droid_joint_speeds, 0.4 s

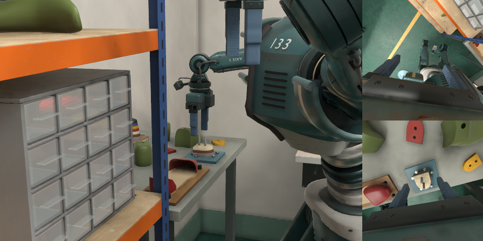R joints 92 126 -101 113 -95 81 19, 171 -579 92, 1 0 -100, -53 -85 0, 71. L joints 126 54 -67 126 -38 113 -92, 225 201 399, 0 -1 -100, 0 -100 1, 110. Torso joints 376. Base. Camera 394 908 460, -11 -97 -22, -99 11 -1

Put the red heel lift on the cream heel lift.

[0.14, -0.73, -0.09, -0.93, 0.11, 0.00, 0.68, 0.35, -0.03, 0.03, -0.01, 0.07, -0.02, -0.04, 0.00, 0.00, 0.020, 0.000, 0.000, 0.000]
